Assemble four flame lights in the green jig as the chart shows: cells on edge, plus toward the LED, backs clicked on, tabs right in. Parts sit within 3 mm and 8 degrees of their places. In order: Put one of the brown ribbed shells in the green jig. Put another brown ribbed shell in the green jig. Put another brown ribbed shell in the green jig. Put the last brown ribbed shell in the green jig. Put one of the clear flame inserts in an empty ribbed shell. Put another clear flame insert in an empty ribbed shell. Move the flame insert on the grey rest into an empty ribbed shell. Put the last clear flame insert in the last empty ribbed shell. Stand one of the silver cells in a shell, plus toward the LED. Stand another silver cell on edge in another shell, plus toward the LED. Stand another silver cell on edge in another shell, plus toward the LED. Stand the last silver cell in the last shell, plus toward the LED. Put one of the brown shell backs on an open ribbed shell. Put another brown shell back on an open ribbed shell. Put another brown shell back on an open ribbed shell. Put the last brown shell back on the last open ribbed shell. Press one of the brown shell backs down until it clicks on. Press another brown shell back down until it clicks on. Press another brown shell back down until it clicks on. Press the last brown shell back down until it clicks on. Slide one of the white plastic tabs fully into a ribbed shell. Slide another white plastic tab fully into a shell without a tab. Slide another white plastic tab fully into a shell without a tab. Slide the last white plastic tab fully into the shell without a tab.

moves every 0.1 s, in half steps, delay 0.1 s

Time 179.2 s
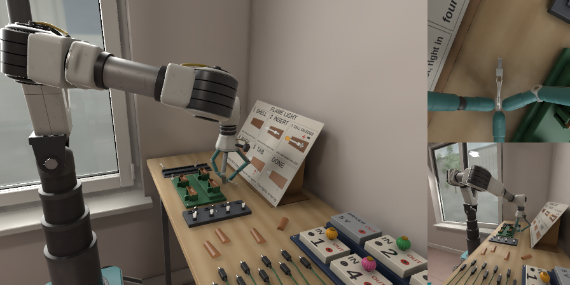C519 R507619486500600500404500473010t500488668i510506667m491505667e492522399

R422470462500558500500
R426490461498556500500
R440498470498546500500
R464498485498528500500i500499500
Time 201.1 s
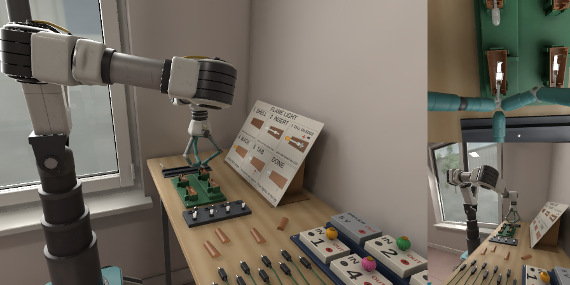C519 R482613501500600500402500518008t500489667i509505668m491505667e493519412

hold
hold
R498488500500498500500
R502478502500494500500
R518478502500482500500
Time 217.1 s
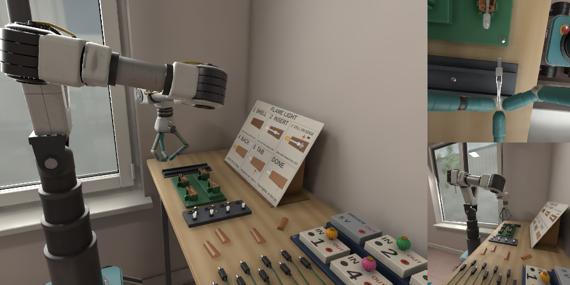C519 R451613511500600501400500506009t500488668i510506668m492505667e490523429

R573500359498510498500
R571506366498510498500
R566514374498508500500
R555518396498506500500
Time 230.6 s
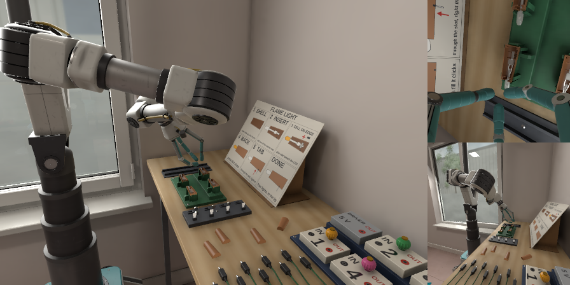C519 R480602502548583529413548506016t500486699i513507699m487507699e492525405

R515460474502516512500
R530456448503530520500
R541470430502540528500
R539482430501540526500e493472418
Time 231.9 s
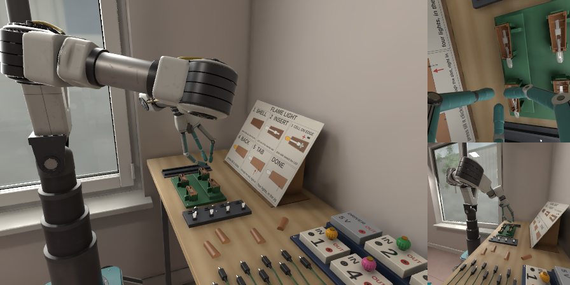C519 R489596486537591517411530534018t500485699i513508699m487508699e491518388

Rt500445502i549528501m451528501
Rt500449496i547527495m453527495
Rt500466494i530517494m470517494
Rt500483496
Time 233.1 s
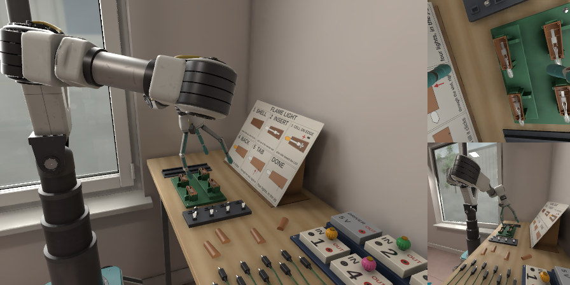C519 R491596481534593513413525543148t500420700i569540700m430540700e491517385

R520498465497524510500t500511500i491495500m509495500
R522498465497524510500t500511500i491494500m509495500
R522496465497524510500t500511500i491494500m509495500
R521496463497524510500t500511500i490494500m510494500
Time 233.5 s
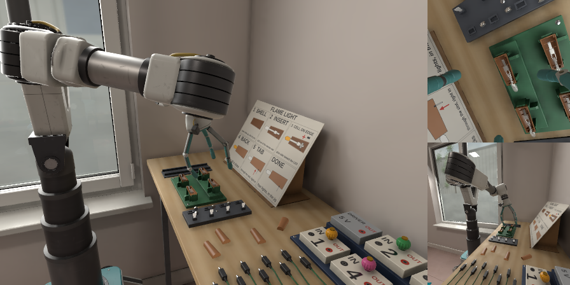C519 R495596474529595508419520555119t500435700i557533700m442533700e489516380

R520496465497524510500t500511500i490495500m510494500
R522498465495524511500t500511500i490495500m510494500
R520500465495524509500t500511500i490494500m510494500
R520502465495524509500t500512493i490494497m510494498
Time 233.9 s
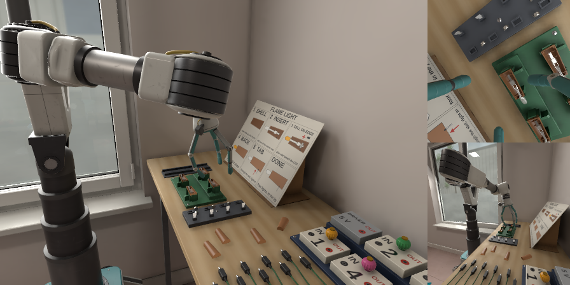C519 R499596467523597502426516566089t500450700i544526700m455526700e488515375

R520504465495524507500t500512482i490494486m510494487
R520508465495522507500t500512472i490494475m510494477
R518514467495522507500t500511477i490495473m510494472e494496483
R520520467495522507500t500511488i491495484m509495482
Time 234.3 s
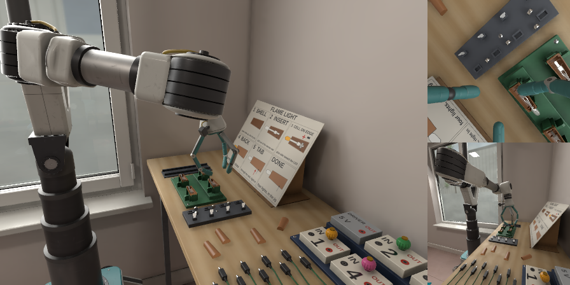C519 R502598461519598497436515575052t500468674i528516679m471516680e487515373

R518526469495522507500t500510497i492495494m508495493
R516530472497520506500t500510500i492495499m508496499
R515534474497518504500t500505500i490494500m510494500
R513536476497516504500t500506500i495497500m505497500
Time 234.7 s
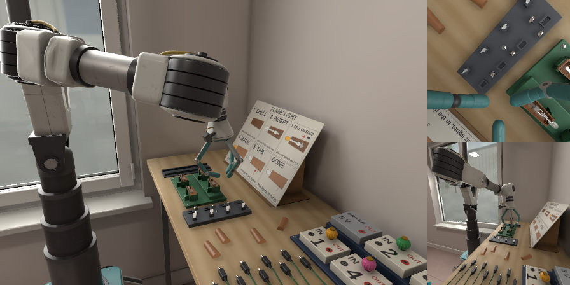C519 R506603455514599492445514583026t500482668i517510668m483510668e486515371

R511540478494514503500t500501499i499500499m501500499
R510544481496514502500t500502499i499500499m501500499
R508546483496512502500t500502500i498499500m502499500
R506546485496510502500t500501500i499499500m501499500
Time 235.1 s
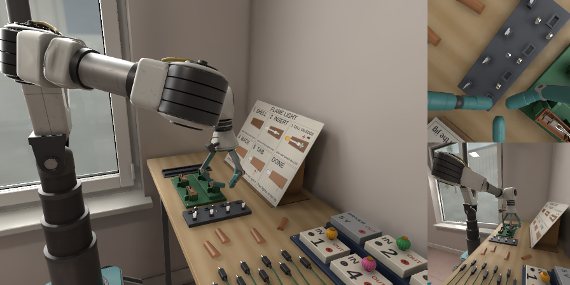C519 R508610451510599489453515587018t500485667i513508667m487508667e485518371

R507534491498508500500t500501500
R501520496i500499500m501499500
R500506498500502500500
Ri499500500
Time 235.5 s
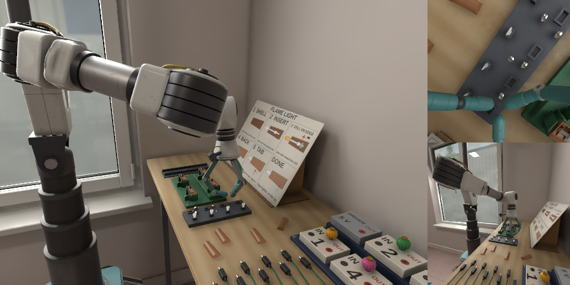C519 R509616449509599487456516589015t500487667i512507667m488507667e485521371

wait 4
R498496502
hold
hold
Ri499499500m501500500
hold
hold
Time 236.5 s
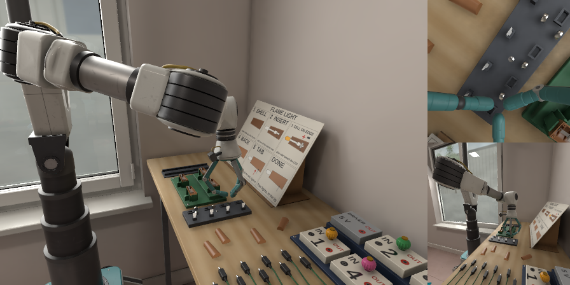C519 R509616449509599487456515589013t500487667i511506667m489506667e485521371

Rt500501500
hold
Rt500501500
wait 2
R496508502500494500500
R494518503500490500500
R494526503
R496524501500494498500
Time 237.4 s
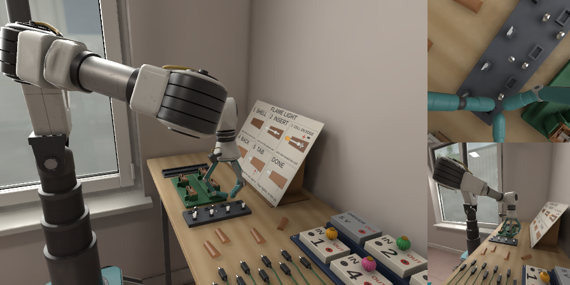C519 R509617449509599487454515587012t500488667i511506667m489506667e485522371

R498516500
hold
R498500502500500500500
hold
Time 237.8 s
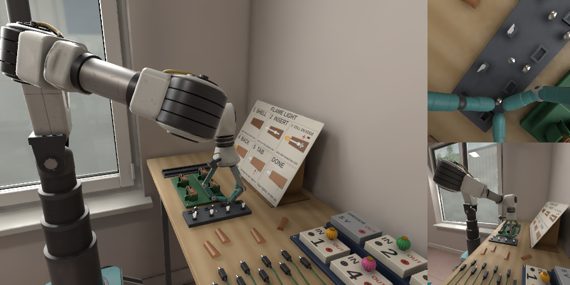C519 R509621449510599488452516586012t500488667i511506667m489506667e485524372

hold
R498496500t500502500i498499500m502499500
Rt500505500i496498500m504497500
Ri496498500
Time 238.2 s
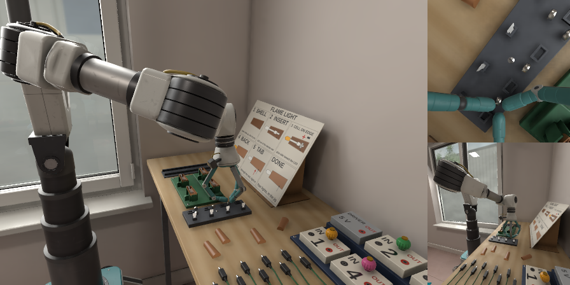C519 R509621449510599488452516586009t500489667i509505667m491506667e485524372

Rt500505500i496498500m504498500
Rt500500501i500500501m504498500
Rt500499500i501500500m504498500
Rt500501499i499498499m500500499
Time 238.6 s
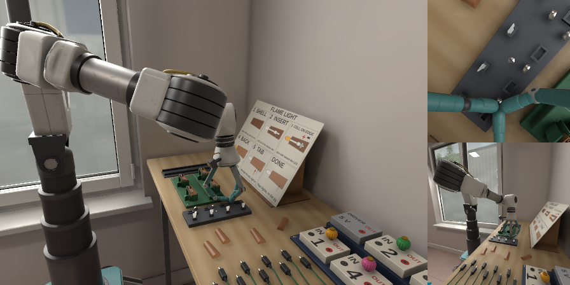C519 R509621449510599488452516586002t500492668i507505668m495503668e485524372

Rt500502499m500500499
R498494500e502490500
R496474502
R493450509500504500500
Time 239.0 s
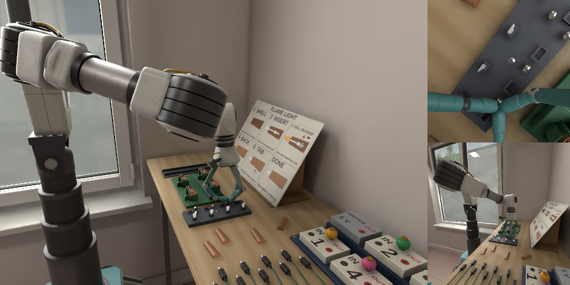C519 R509620449510599487452516586002t500492668i506504668m495503667e485523372

R483432522500510500500
R473428540500520500500
R460448562500530500500
R450470577500538500500
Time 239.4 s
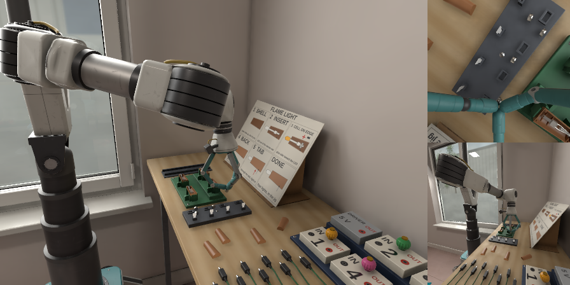C519 R506610453509599487458515590002t500492668i506504668m495503667e486519373

R451490573500536500500
R459496560500530500500
R474498536500518500500
hold
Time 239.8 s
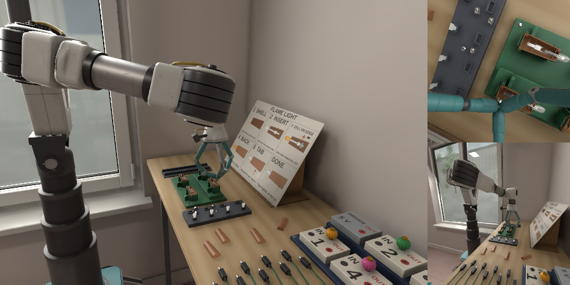C519 R498608465506599486477515596002t500492668i506504668m495503667e490521384

R495498505
hold
hold
R498512500500494502500
R500526498500490502500e498506498
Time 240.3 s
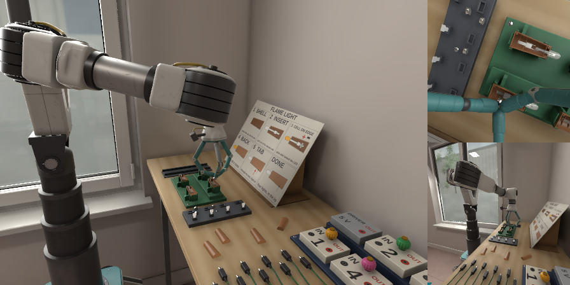C519 R497608466506599486479515597002t500492668i506504668m495503667e490521386

R500528498
R498518500
R496510502
R496506502
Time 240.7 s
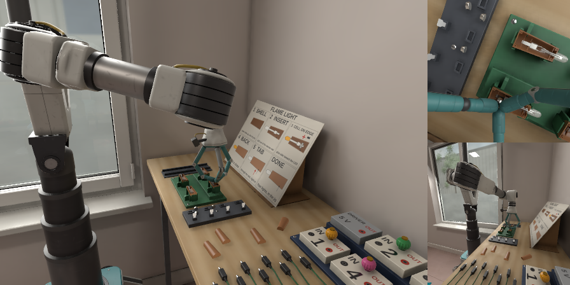C519 R497612466505599486475515596002t500492668i506504668m495503667e490522386

R498504502
hold
hold
R498498502
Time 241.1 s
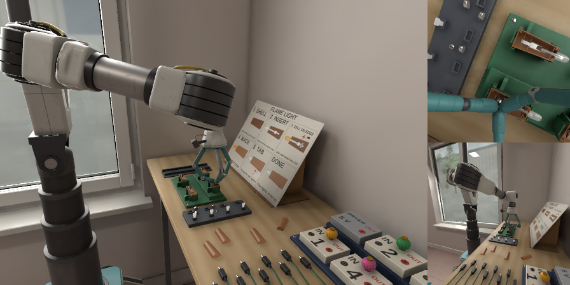C519 R497613466505599486475515596001t500492668i506504668m495503667e490523386

hold
hold
Ri500499500
Rt500501500
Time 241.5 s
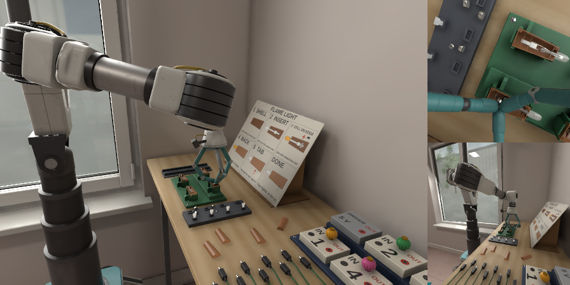C519 R498613466505599486475515596001t500492668i506504668m495503667e490523386

Rt500499500i501500500m499500500
Rt500498500i502501500m498501500
Rt500497500
Rt500497500i503502500m496503500
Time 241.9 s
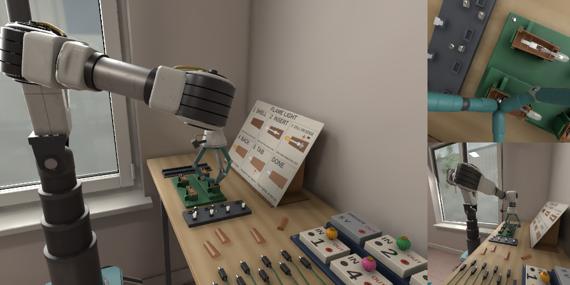C519 R498613466505599486475515596004t500491668i508505668m493503667e490523386

Ri502501500
hold
R496492501
R496474501
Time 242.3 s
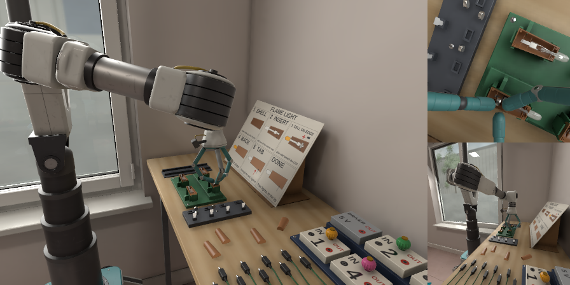C519 R498613466505599486475515596011t500488668i510506668m490506667e490523386

R498462502
R498468502
hold
hold
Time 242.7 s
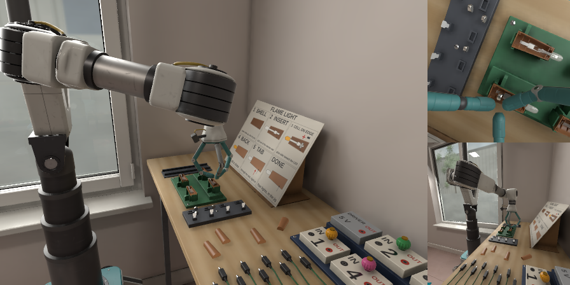C519 R497609466505599486475515596011t500488668i510506668m490506667e490521386

R498496500
hold
R497496492
R496498468
R494500438500502500500
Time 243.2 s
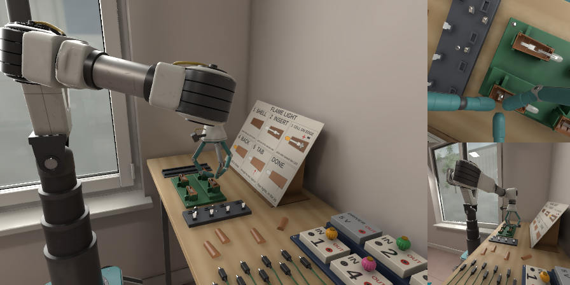C519 R497608465505599486475515596011t500488668i510506668m490506667e490521386

R492510404500504500500
R492522390498504498500
R492538406498504498500
R494542438e475508449
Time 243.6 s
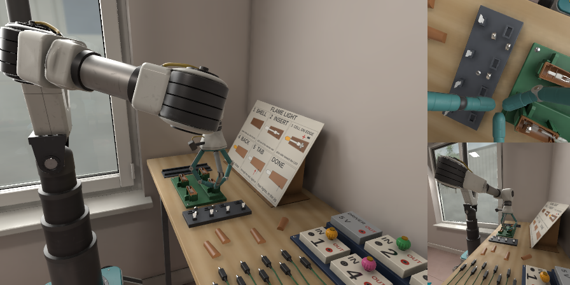C519 R497611449506599486477515596011t500488668i510506668m490506667e486521372

R496530472
hold
hold
hold
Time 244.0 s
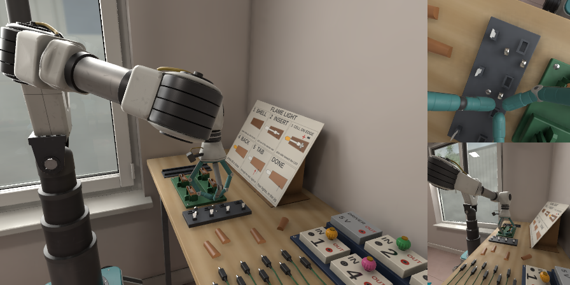C519 R496616444506599485478516596011t500488668i510506668m490506667e483522366

R498508500500494500500
R498518500500490500500
R498526500500488500500
R498524500
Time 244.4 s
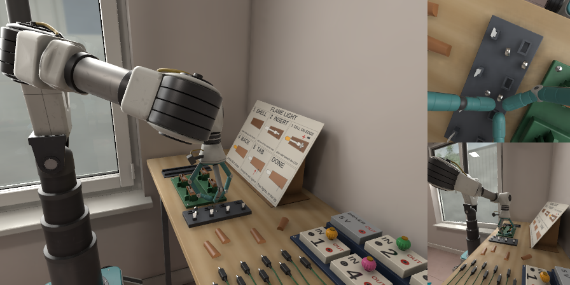C519 R496618443506599486474516595011t500488668i510506668m490506667e483522366

R496516501
hold
R498500502
R498498502
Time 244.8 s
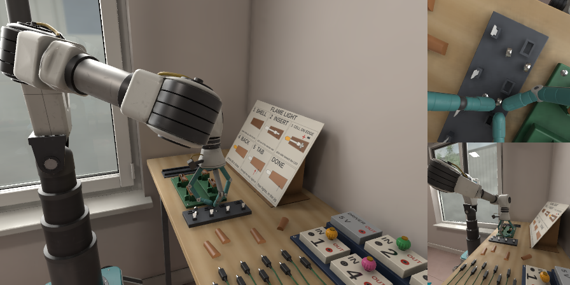C519 R496621443506599486472516595011t500488668i510506668m490506667e482524366

hold
Rt500503500i498498500m502499501
Rt500506500i496497500m504497501
Ri496497500m504497500
Rt500506500i495498500m505497500
Rt500502499i499499499m501499499
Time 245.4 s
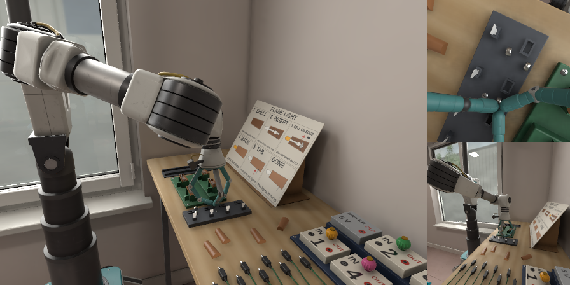C519 R496621444506599486472516595003t500493668i507504668m493504668e482524366

Ri499498498
Rt500501498
hold
R496494501
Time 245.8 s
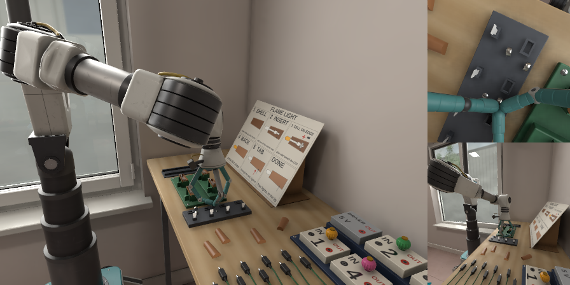C519 R496621444506599486472516595002t500493668i506505667m494503667e482524366

R494474503
R491448507
R477430521500502500500
R460426535500504500500
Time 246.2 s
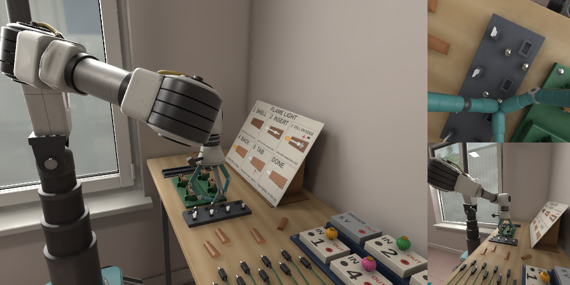C519 R496617444507599486472515595002t500493668i506505667m494503667e482523366

R435448559500508500500e522490544
R418476571500510500500e526504563
R422506567500510500500
R440522552500508500500
